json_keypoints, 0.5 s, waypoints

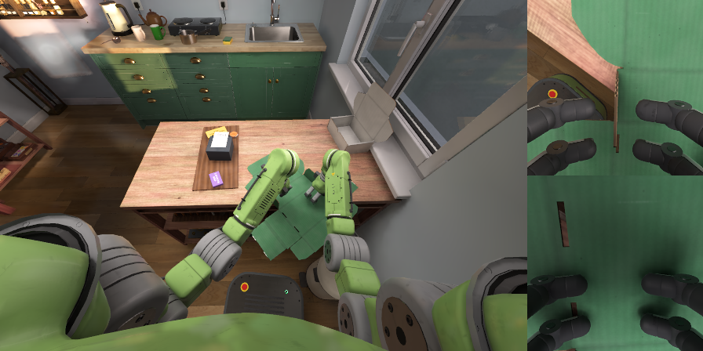R 518 -204 782, -3 4 -100, -67 74 5, 40, tips 19 -28 131, 18 28 131, -18 28 131, -18 -29 130. L 456 -4 862, 8 6 -99, 67 -74 1, 29, tips 18 23 131, 18 -23 131, -18 -23 131, -18 23 131. Base. Camera 101 8 1518, 57 5 -82, 9 -100 0
{"right": {"points": [521.3, -208.4, 901.5, 538.2, -225.7, 780.2, 497.8, -181.5, 783.1], "thumb": [18.7, -28.0, 130.7], "index": [18.4, 27.9, 131.0], "middle": [-18.4, 28.0, 131.0], "ring": [-18.4, -28.6, 130.5]}, "left": {"points": [446.0, -11.4, 981.0, 472.6, -22.0, 861.9, 439.3, 14.7, 861.5], "thumb": [18.4, 22.7, 130.5], "index": [18.4, -22.8, 130.7], "middle": [-18.4, -22.6, 130.7], "ring": [-18.4, 22.7, 130.7]}, "base": [0.0, 0.0, 0.000]}

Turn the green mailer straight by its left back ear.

{"right": {"points": [521.1, -210.5, 892.4, 537.3, -228.1, 770.4, 493.8, -180.4, 774.9], "thumb": [19.2, -33.0, 133.8], "index": [18.4, 28.0, 130.9], "middle": [-18.4, 28.1, 130.9], "ring": [-18.4, -35.0, 134.3]}, "left": {"points": [448.4, -12.8, 950.6, 472.9, -21.2, 831.4, 443.6, 11.1, 831.1], "thumb": [18.4, 20.6, 130.5], "index": [18.4, -18.6, 130.1], "middle": [-18.4, -19.3, 130.1], "ring": [-18.4, 19.4, 130.2]}, "base": [0.0, 0.2, 0.000]}
